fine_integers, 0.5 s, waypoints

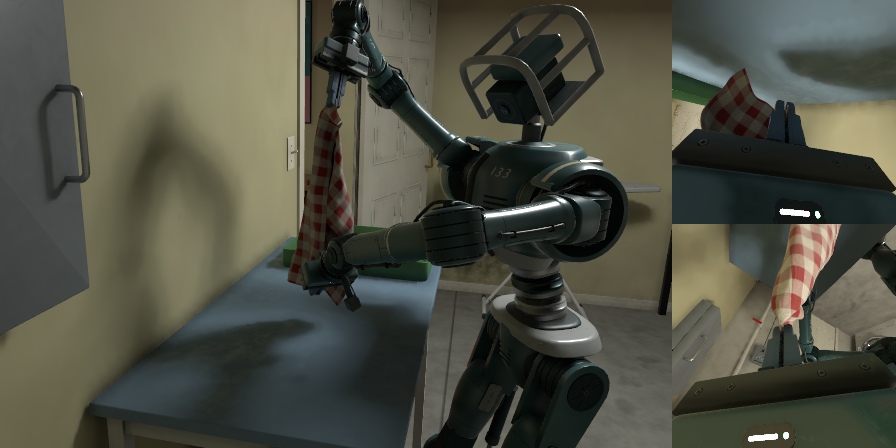R 439 -67 513, 23 46 -85, -90 -23 -37, 3. L 473 -68 105, 18 -74 -64, 97 22 1, 2. Base. Camera 658 1111 561, -19 -95 -25, -98 19 2
43888,-6735,51268,-21126,15171,1164,262,47310,-6787,10547,14789,18502,-6794,192,0,0,0

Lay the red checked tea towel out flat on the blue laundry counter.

42040,-10881,50629,-25051,9411,-502,406,45158,1922,18161,15678,18673,-6555,0,-4,-6,0
